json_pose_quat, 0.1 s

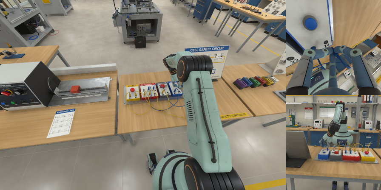R 520 -193 97, -39 -46 -80, -51 -61 60, 8, tips 0 -11 142, 12 4 143, -12 4 143. Base. Camera 45 200 716, 58 -8 -81, -14 -99 0
{"arm": {"position": [0.520, -0.193, 0.097], "rotation": [0.299, 0.891, -0.325, -0.108], "gripper": 0.008, "thumb": [0.000, -0.011, 0.142], "index": [0.012, 0.004, 0.143], "middle": [-0.012, 0.004, 0.143]}, "base": [0.000, 0.000, 0.000]}

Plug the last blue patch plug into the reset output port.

{"arm": {"position": [0.521, -0.191, 0.094], "rotation": [0.332, 0.885, -0.307, -0.109], "gripper": 0.000, "thumb": [0.000, -0.010, 0.142], "index": [0.004, 0.003, 0.140], "middle": [-0.006, 0.003, 0.140]}}
